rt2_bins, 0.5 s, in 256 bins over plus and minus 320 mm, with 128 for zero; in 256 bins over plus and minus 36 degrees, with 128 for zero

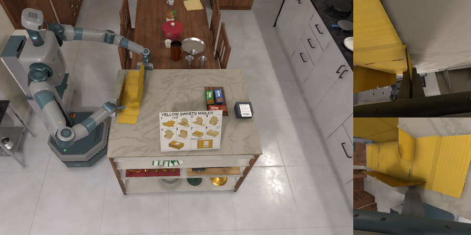R 509 -183 52, 6 62 -78, -10 -78 -62, 0. L 691 76 44, -11 -88 -47, 99 -11 -2, 3. Base. Camera 859 -1394 1637, 5 57 -82, 100 -4 3

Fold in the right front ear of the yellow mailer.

0 139 154 124 110 130 128 255 128 128 128 128 128 128 255 128 128 128
